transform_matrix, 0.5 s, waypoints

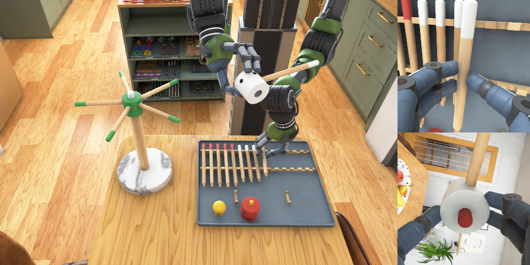R 691 -189 1396, 88 47 -5, -9 27 96, 42, tips 0 -30 144, 12 29 146, -12 29 146. L 549 -71 1012, -3 -30 -95, 2 95 -30, 5, tips 0 10 143, 12 -12 146, -12 -12 146. Base. Camera 1234 -269 1762, -72 -2 -69, -3 100 0
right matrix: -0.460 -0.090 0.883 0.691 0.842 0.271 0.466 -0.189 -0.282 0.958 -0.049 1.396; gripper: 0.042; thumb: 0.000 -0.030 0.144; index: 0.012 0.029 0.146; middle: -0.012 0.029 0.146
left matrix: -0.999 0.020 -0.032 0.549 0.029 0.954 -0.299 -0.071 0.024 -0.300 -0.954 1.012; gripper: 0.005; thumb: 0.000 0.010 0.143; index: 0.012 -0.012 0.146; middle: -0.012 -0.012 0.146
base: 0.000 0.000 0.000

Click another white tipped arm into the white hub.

right matrix: -0.460 -0.089 0.883 0.692 0.842 0.272 0.466 -0.188 -0.282 0.958 -0.050 1.396; gripper: 0.027; thumb: 0.000 0.000 0.133; index: 0.012 0.003 0.138; middle: -0.012 0.003 0.137
left matrix: -0.819 0.509 -0.264 0.608 0.509 0.434 -0.743 -0.101 -0.264 -0.743 -0.615 1.126; gripper: 0.000; thumb: 0.000 -0.015 0.128; index: 0.012 0.010 0.135; middle: -0.012 0.012 0.134
